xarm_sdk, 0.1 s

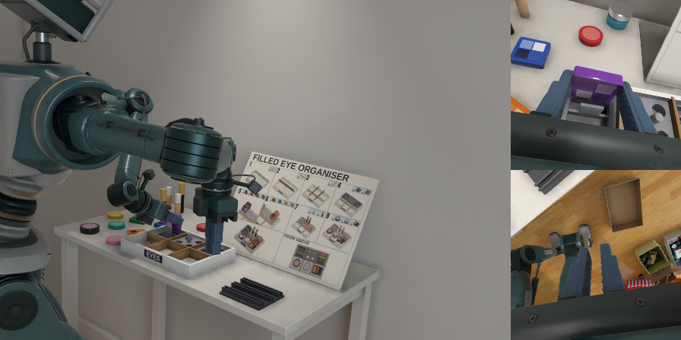R 298 -302 159, 0 0 -100, -5 -100 0, 13. L 414 132 76, 82 26 -51, 30 -95 0, 53. Base. Camera -296 -1292 604, 56 80 -23, 83 -56 7
right.set_servo_cartesian([298.4, -301.8, 159.4, -179.7, 0.1, -2.8])
right.set_gripper_position(100)
left.set_servo_cartesian([414.3, 132.5, 75.7, -179.7, -59.3, 17.2])
left.set_gripper_position(411)
base.move(0.0, 0.0, 0.0)

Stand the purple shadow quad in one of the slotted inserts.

right.set_servo_cartesian([298.2, -301.6, 159.5, -179.7, 0.1, -2.9])
left.set_servo_cartesian([415.7, 132.2, 74.7, -179.7, -59.2, 17.2])
left.set_gripper_position(376)
